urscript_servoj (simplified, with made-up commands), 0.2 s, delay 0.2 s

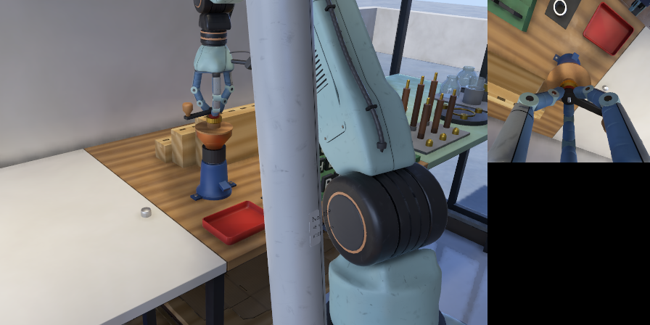R joints 15 22 77 3 71 -107, 516 -131 226, 0 0 -100, -3 100 0, 17, tips 0 -16 147, 15 8 146, -14 8 147. Torso joints 190. Base. Camera -306 468 552, 69 -59 -42, -64 -77 3
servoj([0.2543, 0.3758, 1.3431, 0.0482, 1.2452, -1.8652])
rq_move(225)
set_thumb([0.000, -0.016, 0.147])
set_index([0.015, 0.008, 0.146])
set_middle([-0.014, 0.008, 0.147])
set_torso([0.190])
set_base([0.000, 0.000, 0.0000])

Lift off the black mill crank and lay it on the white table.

servoj([0.2477, 0.3462, 1.2874, 0.0460, 1.3296, -1.7932])
rq_move(251)
set_thumb([0.000, -0.007, 0.143])
set_index([0.006, 0.003, 0.141])
set_middle([-0.004, 0.002, 0.142])
